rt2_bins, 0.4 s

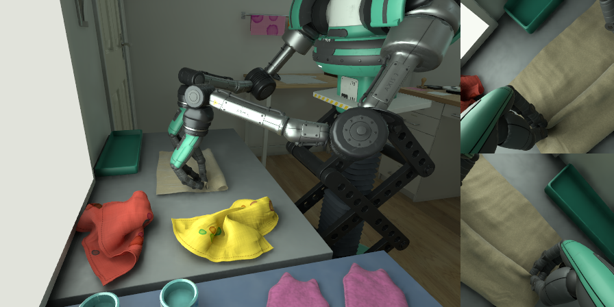R 482 -119 748, -44 -6 -90, 89 9 -44, 0, tips 16 46 120, 21 58 125, 4 55 124, -13 53 122, -28 55 109. L 484 82 742, -44 5 -90, -89 10 44, 0, tips 16 -37 125, 22 -49 125, 7 -48 126, -12 -47 122, -28 -48 110. Base. Camera 562 718 1089, -22 -89 -39, -97 23 2

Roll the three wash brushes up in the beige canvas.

0 128 128 130 128 128 128 229 127 113 132 128 138 130 128 136 129 128 137 128 128 135 128 128 128 131 128 128 128 255 125 156 138 131 104 135 127 109 131 128 118 128 127 118 128 128 128 128
